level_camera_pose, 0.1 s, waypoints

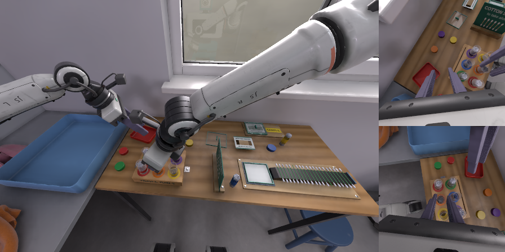R -114 385 221, -39 91 17, 41 0 91, 31. L -190 363 359, 37 91 21, 50 0 -87, 42. Base. Camera 489, 0 70 72, 100 0 0
R472596305461591517541500591031 L452591340537591521550500413042 B500500500

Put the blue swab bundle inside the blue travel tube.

R472594305461590518541500591031 L452591340537590522550500413042
